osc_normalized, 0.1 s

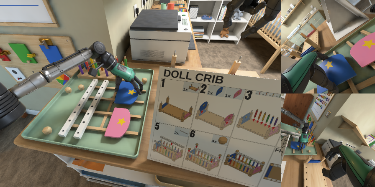R 577 -158 330, 18 23 -96, 59 75 29, 34, tips 15 22 124, 24 71 125, 6 72 125, -10 40 66, -21 39 60. L 588 176 36, 2 -2 -100, -6 100 -2, 96, tips 15 11 123, 23 -103 125, 6 -100 125, -10 -42 56, -22 -42 51. Base. Head 11 34. Camera 169 18 459, 69 16 -71, 19 -98 -4

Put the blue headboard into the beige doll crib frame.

[0.000, 0.000, 0.000, 0.000, 0.000, 0.000, 0.28, 0.000, 0.000, 0.000, 0.000, 0.000, 0.000, 0.000, 0.000, 0.000, 0.000, 0.000, 0.000, 0.000, 0.000, 0.000, 0.000, 0.000, 0.011, 0.000, 0.000, 0.000, -0.73, 0.000, 0.000, 0.000, 0.000, 0.000, 0.000, 0.000, 0.000, 0.000, 0.000, 0.000, 0.000, 0.000, 0.000, 0.000, 0.000, 0.000, 0.000, 0.000, 0.000]
